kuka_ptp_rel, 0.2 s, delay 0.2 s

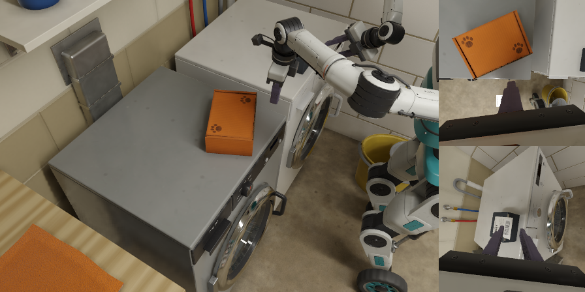R joints 120 26 -133 138 -124 91 43, 439 -233 113, 65 -40 -65, -66 14 -74, 44. L joints 108 26 -107 74 -72 81 -137, 565 143 151, 7 -7 -99, -4 -100 7, 0. Torso joints 362. Base. Camera 415 1043 962, 23 -61 -75, -94 -34 -1

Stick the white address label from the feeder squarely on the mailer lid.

R: PTP_REL {A1 -2.27, A2 1.64, A3 0.66, A4 -3.42, A5 -2.32, A6 -0.70, A7 -3.38}
R: GRIP(38.2)
L: PTP_REL {A1 -0.08, A2 -0.12, A3 0.00, A4 -0.29, A5 0.04, A6 0.05, A7 -0.16}
